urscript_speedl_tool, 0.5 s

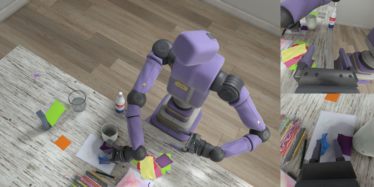R -48 1191 408, -78 61 11, 14 -1 99, 33. L 259 1101 469, -84 26 48, 50 0 86, 68. Camera 1214, 8 85 53, 100 -9 0

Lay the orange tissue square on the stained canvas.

speedl(in_tool([0.164, -0.011, -0.045, 0.18, -0.05, -0.15]), a=5) # right
rq_move(132) # right
speedl(in_tool([0.000, 0.000, 0.001, 0.00, 0.00, 0.00]), a=5) # left
rq_move(0) # left
